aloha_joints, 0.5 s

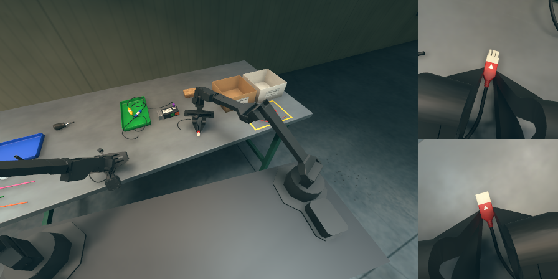R joints 32 56 39 22 99 45, 472 -126 14, -40 18 -90, 24 97 9, 14. L joints 45 7 134 -70 34 -67, 392 291 11, 63 11 -76, 17 -99 -1, 13. Camera -132 -21 653, 63 -17 -76, -26 -96 0
[0.783, 0.128, 2.333, -1.220, 0.597, -1.172, 0.20, 0.557, 0.983, 0.688, 0.380, 1.721, 0.784, 0.21]

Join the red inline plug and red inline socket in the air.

[0.745, -0.050, 2.260, -0.873, 0.654, -1.337, 0.04, 0.557, 0.895, 0.688, 0.389, 1.776, 0.916, 0.06]
